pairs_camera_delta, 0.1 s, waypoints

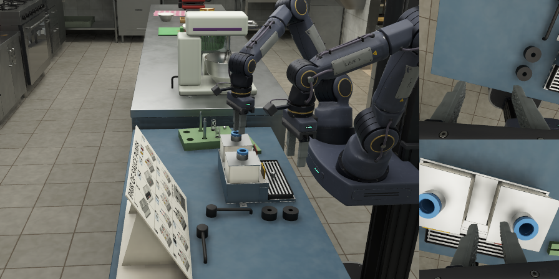R 100 -36 1619, -2 92 40, -41 -37 83, 27. L 228 45 1269, -1 92 40, -25 -39 89, 58. Base. Camera 820, 1 -92 -40

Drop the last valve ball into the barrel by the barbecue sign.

R: position x=-13 y=-53 z=+145 rotation rx=-0.1 ry=-0.2 rz=-0.1 grip=+3 | L: position x=+1 y=-1 z=+0 rotation rx=-0.1 ry=+0.0 rz=+0.0 | base forward=+0 left=+0 turn_left=+0.0
